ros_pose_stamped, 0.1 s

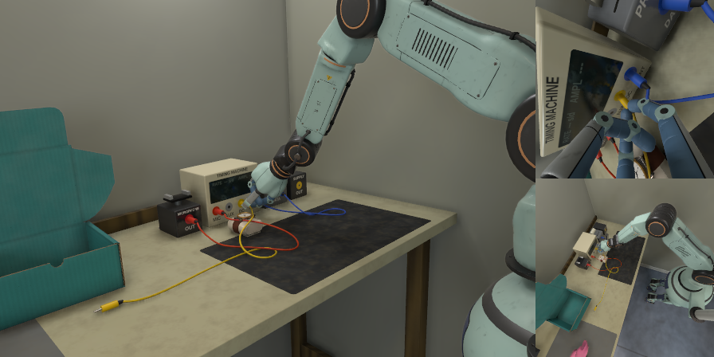R 706 -86 53, 76 6 -65, -65 12 -75, 19, tips 0 28 101, 8 9 145, -9 8 146. Base. Camera -154 630 391, 71 -66 -24, -69 -73 -5
pose: {position: {x: 0.7058, y: -0.0862, z: 0.0531}, orientation: {x: -0.612, y: 0.670, z: -0.259, w: 0.332}}
gripper: {position: 0.0189}
thumb: {thumb_x: 0.0000, thumb_y: 0.0279, thumb_z: 0.1008}
index: {index_x: 0.0076, index_y: 0.0093, index_z: 0.1455}
middle: {middle_x: -0.0090, middle_y: 0.0085, middle_z: 0.1459}
base: {forward: 0.0000, left: 0.0000, turn_left: 0.000}

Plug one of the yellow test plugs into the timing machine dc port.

pose: {position: {x: 0.7227, y: -0.0865, z: 0.0532}, orientation: {x: -0.612, y: 0.665, z: -0.263, w: 0.338}}
gripper: {position: 0.0045}
thumb: {thumb_x: 0.0000, thumb_y: 0.0279, thumb_z: 0.1016}
index: {index_x: -0.0021, index_y: -0.0021, index_z: 0.1387}
middle: {middle_x: 0.0021, middle_y: -0.0032, middle_z: 0.1393}
base: {forward: 0.0001, left: 0.0000, turn_left: 0.000}
